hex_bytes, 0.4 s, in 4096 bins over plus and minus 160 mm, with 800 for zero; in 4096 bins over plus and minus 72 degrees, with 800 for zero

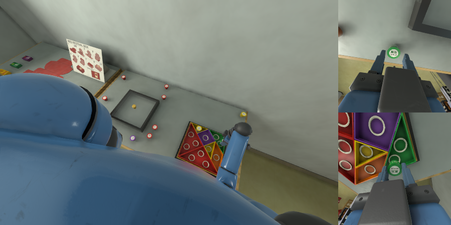R 375 765 208, 0 100 0, 62 0 78, 39. L -541 793 365, 0 100 -1, 92 -1 -40, 50. Base. Camera 850, 0 87 49, 100 0 0

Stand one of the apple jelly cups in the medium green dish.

8038008518008008009BA80C7FA837800800800770800800800
